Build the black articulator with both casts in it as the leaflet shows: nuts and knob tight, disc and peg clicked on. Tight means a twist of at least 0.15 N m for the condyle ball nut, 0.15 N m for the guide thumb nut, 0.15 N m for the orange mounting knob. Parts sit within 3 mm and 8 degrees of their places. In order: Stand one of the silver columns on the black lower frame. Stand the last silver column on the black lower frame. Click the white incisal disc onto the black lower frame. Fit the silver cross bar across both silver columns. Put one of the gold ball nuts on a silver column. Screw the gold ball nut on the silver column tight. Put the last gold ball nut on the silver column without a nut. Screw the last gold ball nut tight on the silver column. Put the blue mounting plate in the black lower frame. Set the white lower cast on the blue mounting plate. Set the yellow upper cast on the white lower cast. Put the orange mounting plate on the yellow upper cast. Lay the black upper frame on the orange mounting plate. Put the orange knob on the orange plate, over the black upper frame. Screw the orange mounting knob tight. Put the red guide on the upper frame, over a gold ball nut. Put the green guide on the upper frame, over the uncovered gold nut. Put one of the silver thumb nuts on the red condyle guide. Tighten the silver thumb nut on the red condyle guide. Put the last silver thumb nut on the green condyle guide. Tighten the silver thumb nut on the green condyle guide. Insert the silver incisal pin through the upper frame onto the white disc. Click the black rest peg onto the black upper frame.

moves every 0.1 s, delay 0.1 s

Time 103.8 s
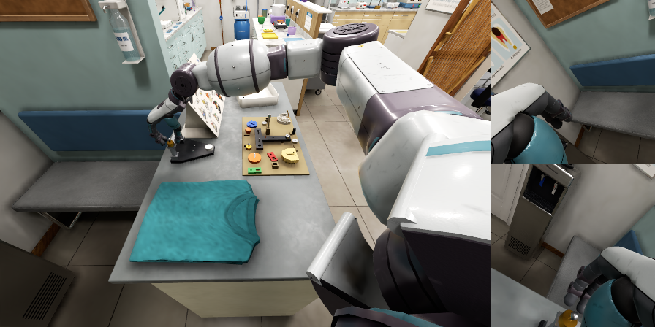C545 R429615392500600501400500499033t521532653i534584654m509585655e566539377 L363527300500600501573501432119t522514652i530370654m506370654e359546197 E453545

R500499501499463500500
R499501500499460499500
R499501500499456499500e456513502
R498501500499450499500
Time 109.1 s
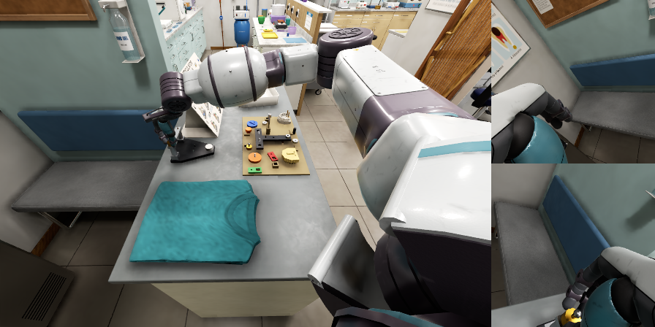C546 R430617391500600499433501574016t521541653i534577655m508577654e562540377 L363527300500600501573500432119t522514652i530370654m506370654e359546196 E453545

R498501499501554500500
R498500500501551499500e445501499
R498499500501542498500
R499499500501529498500
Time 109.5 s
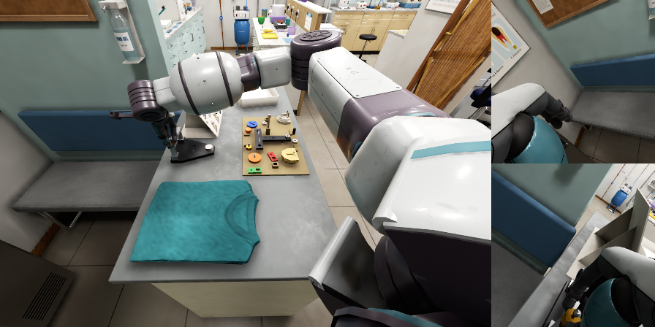C545 R429617391498600499498501600016t521541653i534577655m508577654e545541378 L363527300500600501573501432119t522514652i530370654m506370654e359546196 E453545

R500499499501515498500
hold
Ri498490497
hold
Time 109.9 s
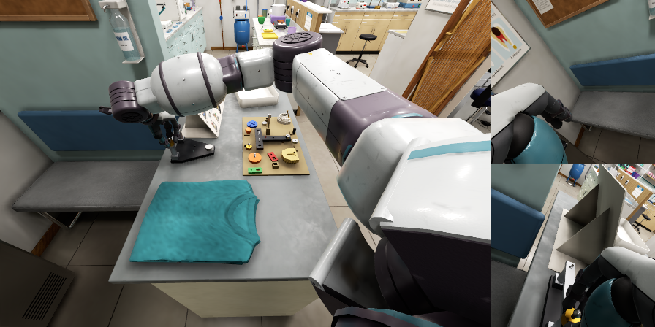C545 R429617391500600500525500597016t521541653i534577655m508577654e536542377 L363527300500600501573501432119t522514652i530370654m506370654e359546196 E453545

Rt502516495i498491497m500493497
Rt501507498i499496499m500497499
Rt500499500i500501500m500501500
R501498500
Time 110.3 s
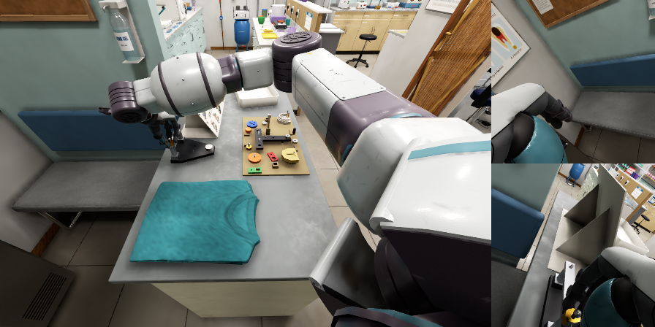C545 R429617391500600501525499597017t521540653i534577655m508577654e535542377 L363527300500600501573501432119t522514652i530370654m506370654e359546196 E453545

Ri500501500
R501497501t500500499i500501500m500501500
Rt500498500i500502500m500502500
R500498500499494499500t500493500i500506500m500506500
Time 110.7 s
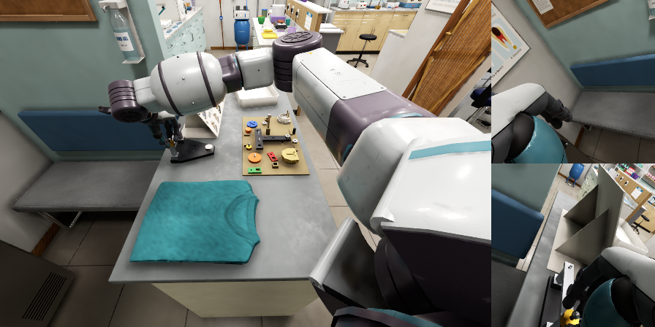C545 R429616392500600501525499597020t521538653i534579655m508579655e536541377 L363527300500600501573501432119t522514652i530370654m506370654e359546196 E453545

R500499500499486499500t501492500m500506500
R501499500500475500500t501495500i499504500e524494502
R501500500500466501500m501501500
R502500500499456501500
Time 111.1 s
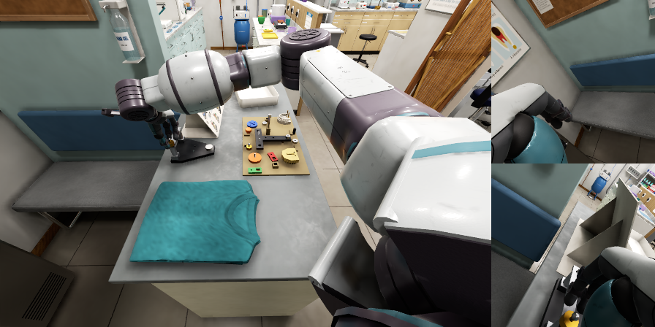C545 R430616391502600500500500600033t521531653i534585655m508585655e541540377 L363527300500600501573500432119t522514652i530370654m506370654e359546196 E453545

R502501500499448500500e552499500
R502500501499448501500
R501499501499452501500e539492497
R501500501499457502500
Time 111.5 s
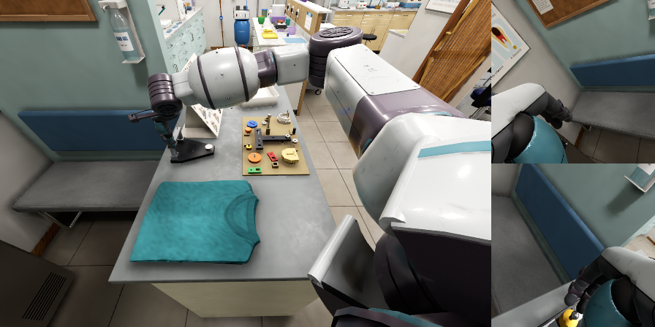C545 R430616391502600500437501578033t521531653i533585655m509585655e558539377 L363527300500600501573501432119t522514652i530370654m506370654e359546196 E453545

R500499501499461502500e519495498
R501501501499466501500
R500500501499468501500
R500498502499468501500
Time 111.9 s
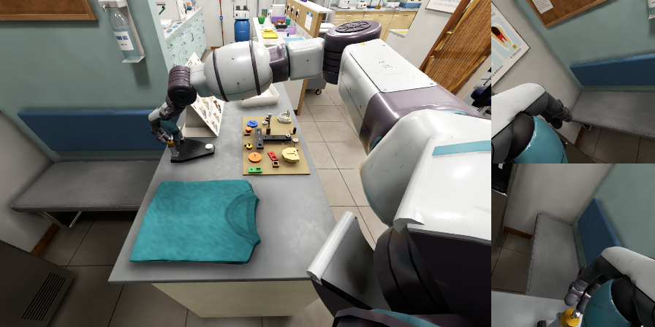C545 R430615391502600501407501536033t521531653i533585655m509585655e566536376 L363526300500600501573500432119t522514652i530370654m506370654e359546197 E453545

R500500502498469501500
R499500501498469500500e491505501
R499500500499469500500
R499500500499467500500e483509502
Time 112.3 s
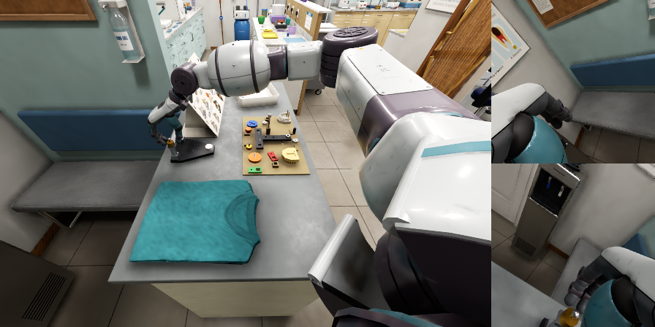C545 R430615392501600501400501493033t521531653i533585655m509585655e566539377 L363526300500600501573501432119t522514652i530370654m506370654e359546197 E453545

R500503500499464499500
R499500501499462500500
R499499501499457499500e461513501
R499501500499451499500
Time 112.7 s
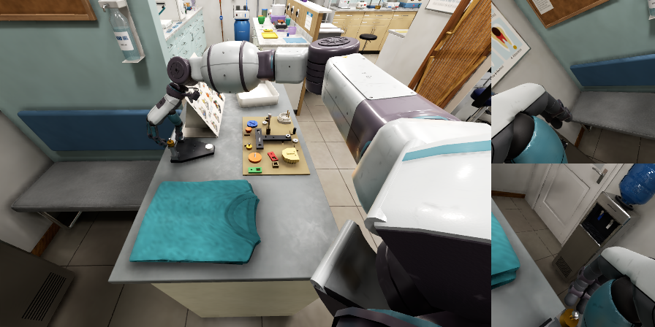C545 R430615392500600501416500446033t521531653i533585655m509585655e558544377 L363527300500600501573501432119t522514652i530370654m506370654e359546196 E453545

R497500499499445499500e435507498
R498502499499443498500
R497500500499447498500e433500491
R498499499500457497500
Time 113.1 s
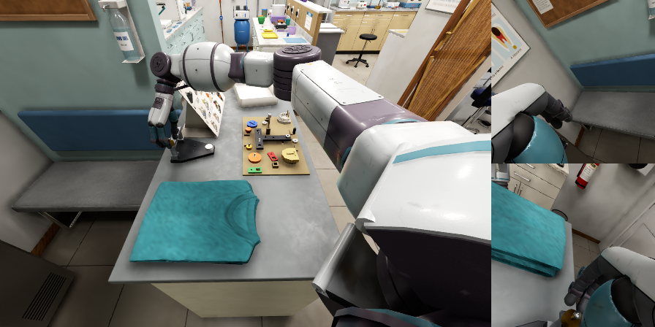C545 R430616392499600500476500403033t521531653i533585655m509585655e536548377 L363527300500600501573501432119t522514652i530370654m506370654e359546196 E453545

R499498499500471497500
R501500499500485498500
hold
hold
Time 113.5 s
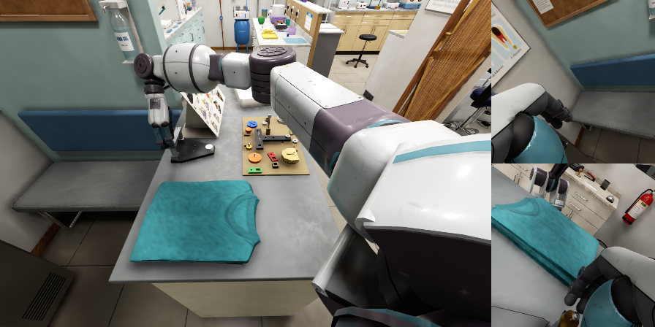C545 R429616392500600499511499401033t521531653i533585655m509585655e521548374 L363527300500600501573501432119t522514652i530370654m506370654e359546197 E453545

hold
R499502499501500499500
R498503499t500502500i500497500m500498500
Rt500505500i500494500m500495500
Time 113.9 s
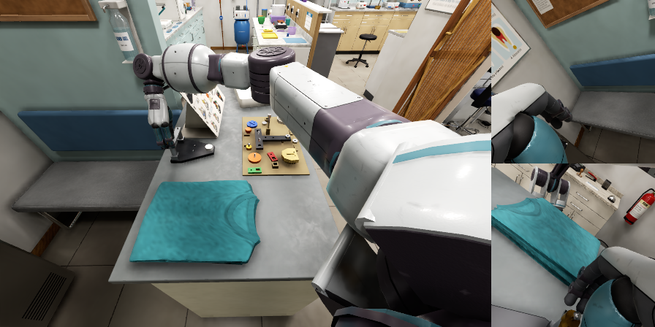C545 R429617392501600500511500401033t521531653i533585655m509585655e521548374 L363527300500600501573501432119t522514652i530370654m506370654e359546196 E453545

Rt500505500i500494500m500495500
Rt500505500i500494500m500495500
Rt500504500i500494500m500495500
Rt500504500i500494500m500495500
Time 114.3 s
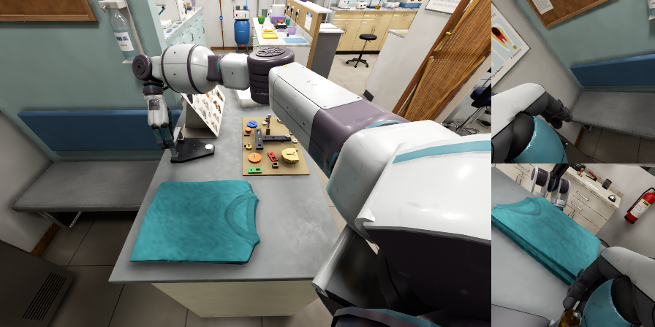C545 R429617392501600500511500401021t522537653i534578655m509579655e520548374 L363527300500600501573501432119t522514652i530370654m506370654e359546196 E453545

Rt500501500i500498500m500499500
Rt501508498i499496498m500497498
Rt501515495i499493497m499494497
Rt502520494i499490496m499492496
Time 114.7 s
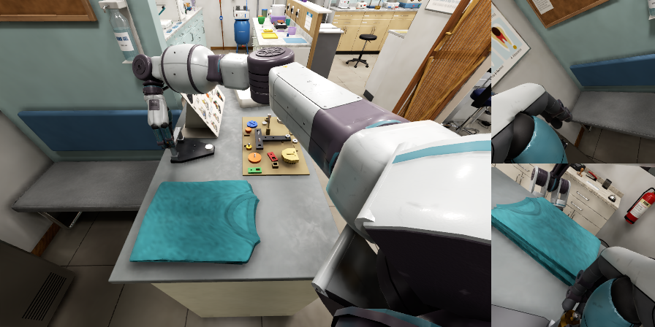C545 R429617392501600500511500401018t522538653i534576655m509576654e520548374 L363527300500600501573501432119t522514652i530370654m506370654e359546197 E453545

R500500500501502500500t501518495
R500500500501511500500i498490497m500491497
R501500500500523500500t502518495e524499506
R502500500500537501500
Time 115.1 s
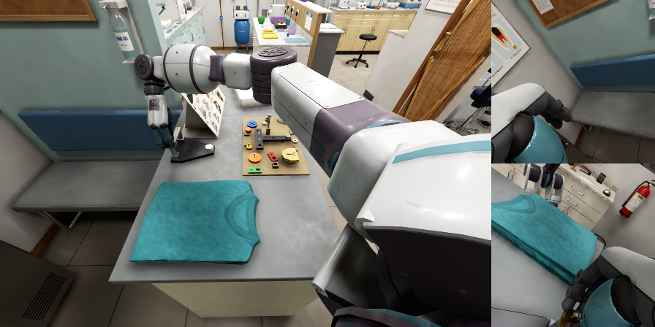C545 R429617392501600501502501400016t521539653i534575655m509576654e522549374 L363527300500600501573501432119t522514652i530370654m506370654e359546197 E453545

R502500500501549501500e558498509
R502500500501555502500
R502500500500555503500e563492505
R501500500500551503500
